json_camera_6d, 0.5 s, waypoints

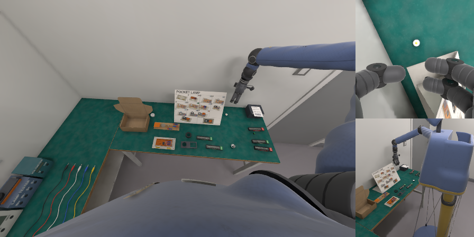R 469 -158 987, 0 58 82, -47 72 -51, 24, tips 0 -24 159, 15 23 160, -15 23 160. Base. Head -5 55. Camera 930, 0 -57 -82
{"arm": {"position": [0.469, -0.158, 0.987], "rotation": [0.882, 0.384, -0.272, -0.471, 0.722, -0.507], "gripper": 0.024, "thumb": [0.000, -0.024, 0.159], "index": [0.015, 0.023, 0.160], "middle": [-0.015, 0.023, 0.160]}, "base": [0.000, 0.000, 0.000], "head": [-0.087, 0.960]}

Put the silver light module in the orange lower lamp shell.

{"arm": {"position": [0.469, -0.051, 1.134], "rotation": [0.856, 0.425, -0.294, -0.517, 0.702, -0.490], "gripper": 0.024, "thumb": [0.000, -0.024, 0.158], "index": [0.015, 0.023, 0.160], "middle": [-0.015, 0.023, 0.160]}, "base": [0.000, 0.000, 0.000], "head": [-0.087, 0.960]}
